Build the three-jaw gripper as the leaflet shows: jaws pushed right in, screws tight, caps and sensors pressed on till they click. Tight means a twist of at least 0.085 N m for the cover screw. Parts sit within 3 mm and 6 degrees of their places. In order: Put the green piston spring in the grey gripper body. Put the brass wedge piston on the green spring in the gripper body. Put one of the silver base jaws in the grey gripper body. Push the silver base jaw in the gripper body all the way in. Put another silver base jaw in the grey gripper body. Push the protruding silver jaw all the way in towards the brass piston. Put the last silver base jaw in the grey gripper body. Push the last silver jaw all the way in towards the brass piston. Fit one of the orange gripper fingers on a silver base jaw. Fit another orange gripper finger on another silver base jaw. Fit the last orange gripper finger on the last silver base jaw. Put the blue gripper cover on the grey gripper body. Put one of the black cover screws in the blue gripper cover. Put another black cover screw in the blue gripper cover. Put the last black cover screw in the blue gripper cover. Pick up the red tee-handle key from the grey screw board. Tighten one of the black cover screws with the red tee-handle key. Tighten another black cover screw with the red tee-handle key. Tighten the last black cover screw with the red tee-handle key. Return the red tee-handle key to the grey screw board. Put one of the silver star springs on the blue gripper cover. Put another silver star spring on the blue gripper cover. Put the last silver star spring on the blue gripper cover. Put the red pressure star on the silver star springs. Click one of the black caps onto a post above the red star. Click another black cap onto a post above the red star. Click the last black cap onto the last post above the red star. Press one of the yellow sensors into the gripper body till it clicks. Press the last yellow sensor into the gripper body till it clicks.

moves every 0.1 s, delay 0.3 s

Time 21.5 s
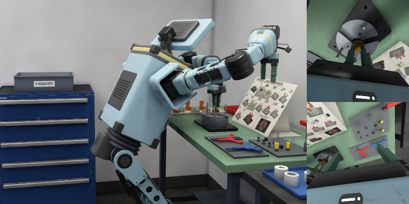C510 R634549689500600500510500400110e588527637 L589596769499600501574500567019e558533839

L500509500e500501501
hold
hold
L500499500
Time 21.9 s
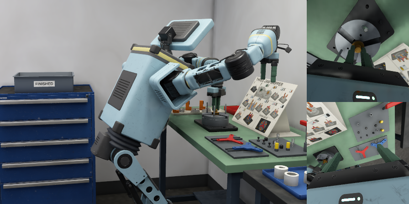C510 R634549689500600500510500400110e588527637 L589601769499600500573501568019e559535839

hold
L500501500
L500504500
L500507500
L500508500
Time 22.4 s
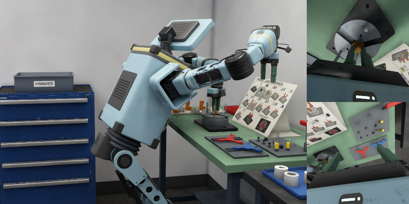C510 R634549689500600500510500400110e588527637 L589601769499600500573501568019e559535839

L500508500
hold
hold
hold
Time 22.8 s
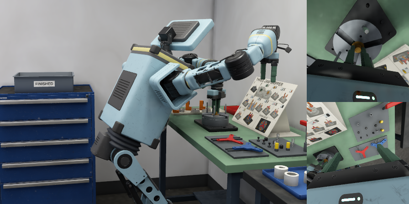C510 R634549689500600500510500400110e588527637 L589604769499600500573501568019e559537839

L500500500500500500510
L500500500500500500509
hold
hold
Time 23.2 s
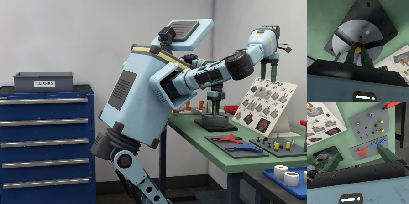C510 R634549689500600500510500400110e588527637 L589605769499600500573501568019e559538839

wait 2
L500495500
L500486500
L500473500
L500461500
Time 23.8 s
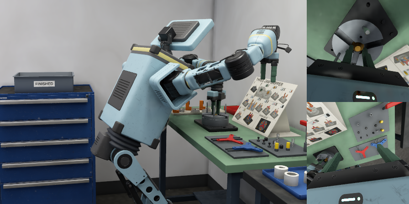C510 R634549689500600500510500400110e588527637 L589604769499600500573501568028e559537839

L500457500e494476498
L500461500
L500469500
L500480500
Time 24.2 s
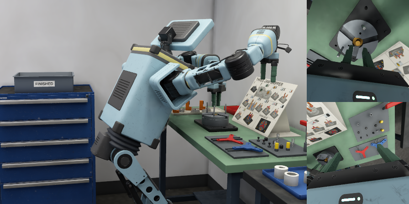C510 R634549689500600500510500400110e588527637 L589589769499600500573501568028e557530839

L500489500
L500496500500500499500
hold
hold
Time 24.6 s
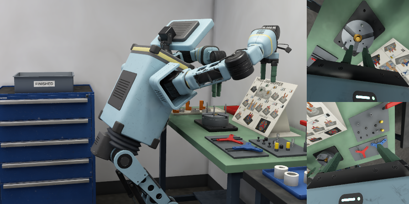C510 R634549689500600500510500400110e588527637 L589579769499600500573501568028e556525839

hold
B495499497
B484496488
B469492478
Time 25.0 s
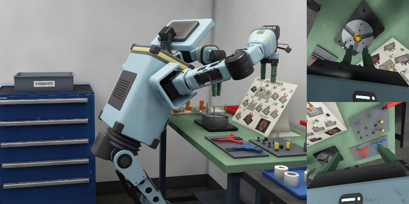C510 R634549689500600500510500400110e588527637 L589579769500600500573500568028e555525839

B456489470
B452489467
B456490469
B468492477
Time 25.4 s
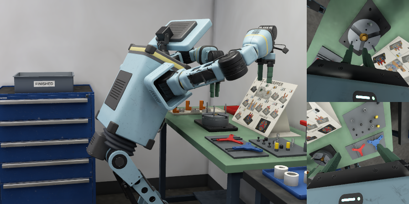C510 R621549675500600500504500400110e572527625 L581580757500600500577500564028e551525828

B485496489
hold
hold
hold
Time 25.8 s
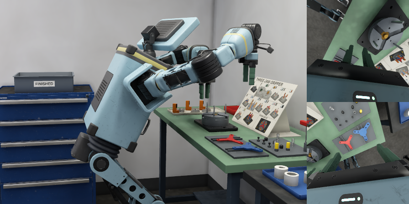C510 R602548657501600500497500400110e551527611 L567579741501600500581499558028e544525816

hold
hold
hold
hold
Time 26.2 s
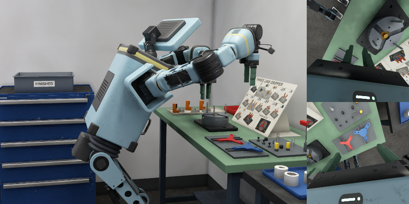C510 R604549658500600500497500400110e552527611 L569579743500600500581500558028e545525816

hold
hold
L498500512500498500504
L496501527500496500500
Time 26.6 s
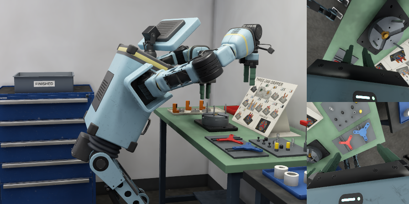C510 R604549658500600500497500400110e552527611 L569579743500600500581500558028e545525816

L493502544500494500500
L490502556500493500500e477502548
L489502562500492500500e470502552
L489502563500491500500e466505550
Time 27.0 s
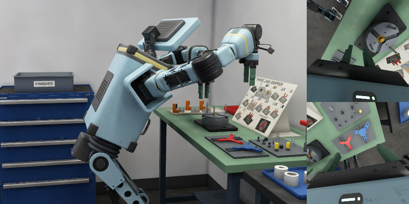C510 R604549658500600500497500400110e552527611 L567580753500600500578500562032e541526826

L489502564500491501500e462509549
L489502564500491501500e459511545
L490502563501491501500e457512541
L489503564501491501500e455513536
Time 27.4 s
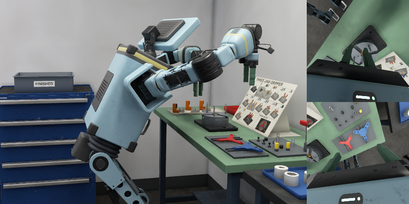C510 R604549658500600500497500400110e552527611 L563581777501600499571500571032e531527844

L489502563500491500500e452512532
L489502563500491500500e453511526
L490502563501491500500
L490502564501491501500
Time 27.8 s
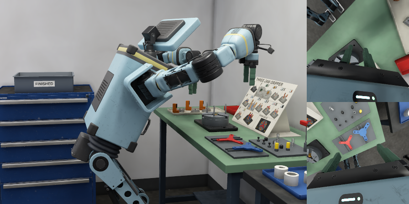C510 R604549658500600500497500400110e552527611 L559582805500600499560501580032e512532862

L490502564501491501500
L489502564501491500500
L489502563501491500500
L489504562500492500500
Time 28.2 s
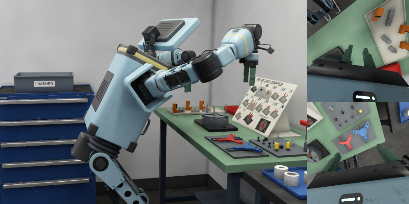C510 R604549658500600500497500400110e552527611 L554582836500600499548501588032e488540874

L491511555500492500500e477507502
L493520545501493500500
L497531528
L499538512
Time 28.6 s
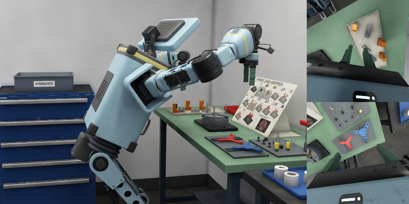C510 R604549658500600500497500400110e552527611 L550584860500600499537501593032e477544876

L500531503
L500519500
L500510499500499500500
L500505499
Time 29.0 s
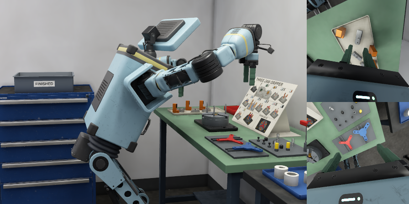C510 R604549658500600500497500400110e552527611 L548599870500600500533500594032e472549876

L501502500
hold
L500500500
hold
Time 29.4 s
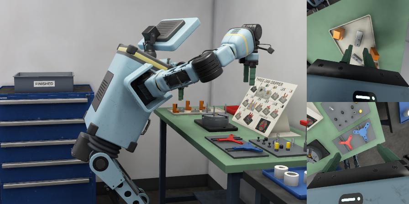C510 R604549658500600500497500400110e552527611 L548602870500600500532500595032e472549877

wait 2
L500508500
L500517500
L500524501
L501526501
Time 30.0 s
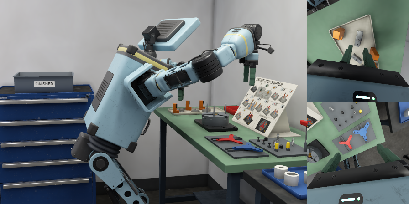C510 R604549658500600500497500400110e552527611 L549603870500600500532500595032e472549877

L501525500
L500522500
L500517500
L500512500
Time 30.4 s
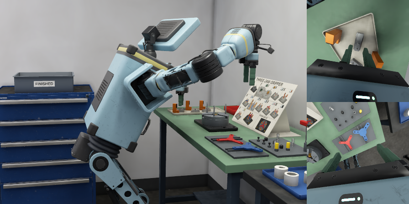C510 R604549658500600500497500400110e552527611 L549612870499600500532501595032e472551877

L500506500
hold
hold
L500500499501499499477
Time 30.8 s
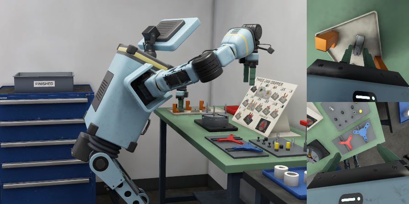C510 R604549658500600500497500400110e552527611 L549619870499600500532501595032e473553877

hold
L500500500500500500500
hold
hold
hold
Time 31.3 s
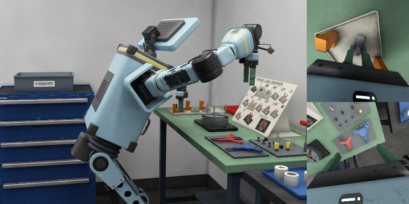C510 R604549658500600500497500400110e552527611 L549619870501600501532499595018e472553877

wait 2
L500488500
L500473500
L500456500e498490501
L500444499e500487500
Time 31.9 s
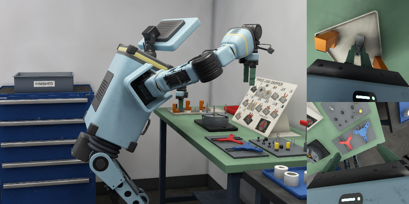C510 R604549658500600500497500400110e552527611 L549619870500600500532500595017e472553877

L501439498e504487498
L503442494e509486498
L510455480500502501500
L517470465500505501500
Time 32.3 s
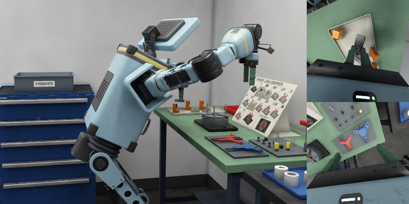C510 R604549658500600500497500400110e552527611 L549595870501600500532499595017e472548876

L524485453500506500500
L527495446500506500500
L528500443500507500500e541487489
L528500443499507500500e542486486
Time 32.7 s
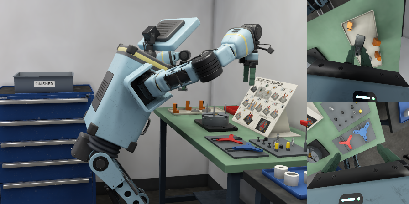C510 R604549658500600500497500400110e552527611 L554582859500600500536500593017e478543876

L528499443499506500500e544486482
L528499443500506500500
L528499443500507500500
L528499443499507500500
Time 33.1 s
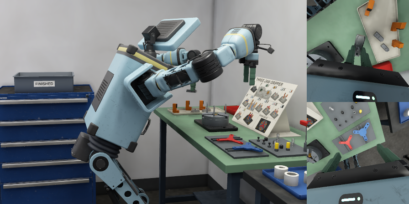C510 R604549658500600500497500400110e552527611 L566581834499600500545500589017e496538871

L528500444499507499500e544491466
L528500443500507499500e541491463
L528499443500506500500e540494459
L528499443500506500500e538495455
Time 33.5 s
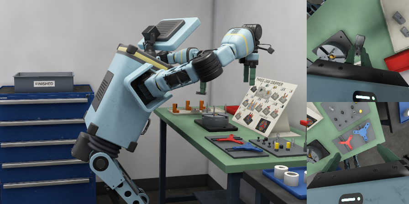C510 R604549658500600500497500400110e552527611 L578581809499600500554501584017e516534860

L528500444500507499500e535497452
L528500443500507499500e532501449
L528500443500507500500e528502445
L528499444500507500500e524501441
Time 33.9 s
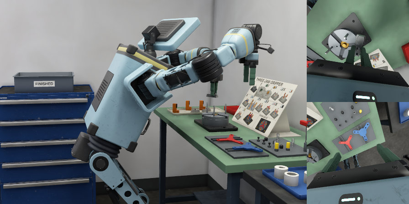C510 R604548658500600500497500400110e552527611 L590581785499600500562500579017e534531842

L527502446500506499500e519504441
L525508450499506499500e516508441
L519526464500505500500e510517456
L512540479e507523475
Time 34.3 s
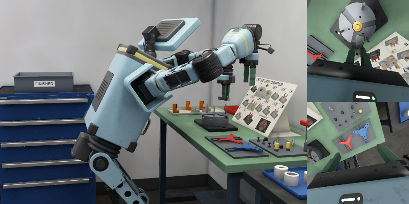C510 R604549658500600500497500400110e552527611 L602581760499600500570501572017e547532817

L506546492500501499500e506525491
L503543499e502522502
L500533501e502517503
L500520501e501509501
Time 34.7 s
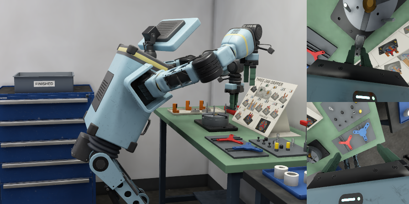C510 R604549658500600500497500400110e552527611 L608594745499600500574501568017e552538798

L500508501e500505502
L500504501e500503501
hold
hold
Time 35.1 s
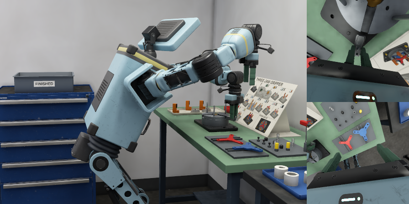C510 R604549658500600500497500400110e552527611 L609606745499600500574500567017e553546798

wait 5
L498500503
L497501506
L498500506
L498500503499501500500
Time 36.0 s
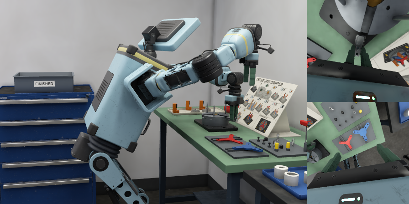C510 R604549658500600500497500400110e552527611 L609607746499600500574500567017e553546798

L499499501
L499499501500500500500
hold
L499498501
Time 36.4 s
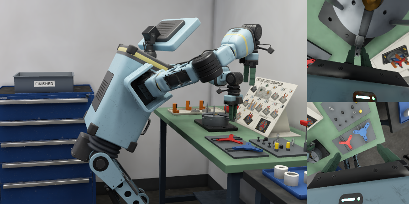C510 R604549658500600500497500400110e552527611 L608607748500600499574501567017e552546801

hold
L499497501
hold
L499497501
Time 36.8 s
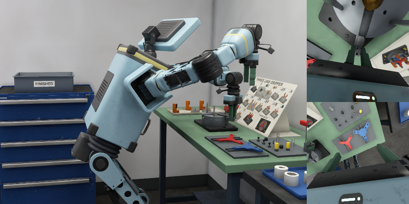C510 R604549658500600500497500400110e552527611 L608607748500600499574501567017e552546802

hold
L499497501
hold
hold
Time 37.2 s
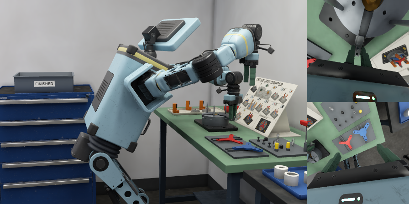C510 R604549658500600500497500400110e552527611 L608606748500600499574501567017e552546802

L499498501
hold
L498499502
hold
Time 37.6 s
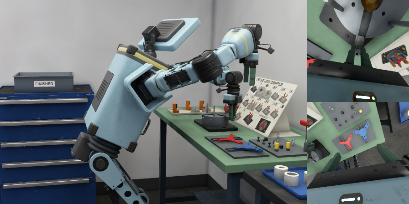C510 R604549658500600500497500400110e552527611 L608606748500600499574501567017e552546802

L498500501
hold
hold
hold
